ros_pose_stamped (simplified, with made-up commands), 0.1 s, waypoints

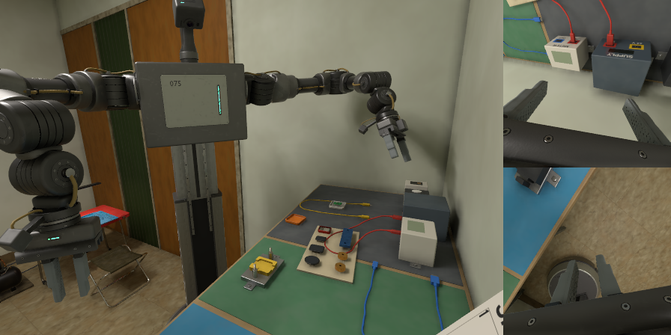R 552 -311 986, 8 0 -100, -5 -100 0, 27. L 430 600 1105, 52 -6 -85, -33 91 -26, 110. Base. Camera 1020 -136 1284, -91 33 -23, 35 94 -4
right_pose: {position: {x: 0.5518, y: -0.3105, z: 0.9857}, orientation: {x: 0.999, y: -0.024, z: 0.040, w: 0.001}}
right_gripper: {position: 0.0267}
left_pose: {position: {x: 0.4298, y: 0.5998, z: 1.1047}, orientation: {x: -0.197, y: 0.943, z: -0.086, w: 0.255}}
left_gripper: {position: 0.1100}
base: {forward: 0.0000, left: 0.0000, turn_left: 0.000}

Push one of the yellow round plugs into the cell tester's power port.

right_pose: {position: {x: 0.5517, y: -0.3105, z: 0.9855}, orientation: {x: 0.999, y: -0.029, z: 0.036, w: 0.002}}
left_pose: {position: {x: 0.3718, y: 0.6255, z: 1.0509}, orientation: {x: -0.277, y: 0.943, z: -0.052, w: 0.176}}
base: {forward: 0.0000, left: 0.0000, turn_left: -0.001}
